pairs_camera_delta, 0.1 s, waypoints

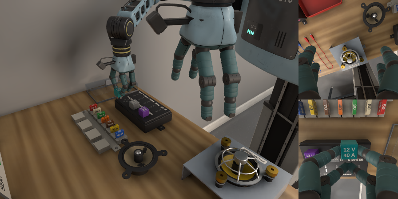R -95 -38 777, -2 86 52, -62 -42 67, 20, tips 18 -17 129, 19 20 131, -19 4 130, -19 -4 130. L 85 -18 360, 0 85 52, -24 -51 83, 112, tips 19 66 131, 19 -66 131, -19 -66 131, -19 66 131. Base. Camera 1328, 1 -85 -52

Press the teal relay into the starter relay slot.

R: position x=+17 y=+0 z=+49 rotation rx=+0.3 ry=+0.2 rz=-0.5 grip=-14 thumb thumb_x=+0 thumb_y=+34 thumb_z=-21 index index_x=+0 index_y=-51 index_z=-43 middle middle_x=+0 middle_y=-43 middle_z=-45 ring ring_x=+0 ring_y=+43 ring_z=-46 | L: position x=+0 y=+0 z=+0 rotation rx=-0.1 ry=+0.0 rz=+0.1 | base forward=+0 left=+0 turn_left=+0.0
